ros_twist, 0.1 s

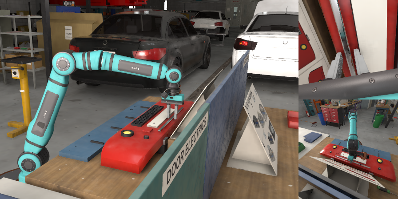R 762 312 82, 0 0 -100, -100 -8 0, 27. Camera 1330 -1112 619, -43 86 -28, 89 45 2

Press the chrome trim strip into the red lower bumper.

twist: {linear: {x: 0.000, y: -0.001, z: 0.000}, angular: {x: 0.00, y: 0.00, z: 0.00}}
gripper: {position: 0.031}
